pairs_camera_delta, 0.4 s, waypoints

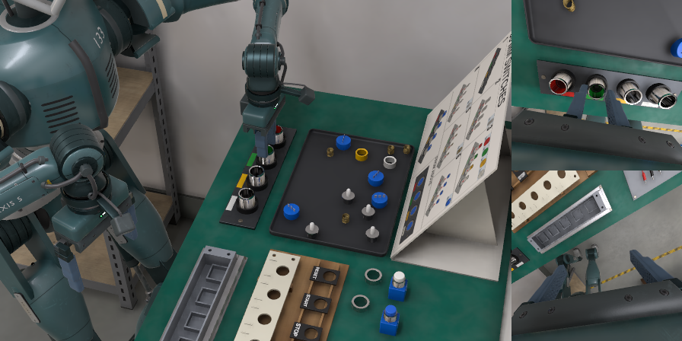R -227 128 1273, 4 73 68, -57 58 -58, 110. L 21 -52 1719, 5 73 68, -38 65 -66, 32. Base. Camera 1195, -4 -73 -68

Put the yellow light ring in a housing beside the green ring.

R: position x=+0 y=+0 z=+0 | L: position x=+156 y=-19 z=-8 rotation rx=-0.1 ry=+0.3 rz=-0.3 grip=+4
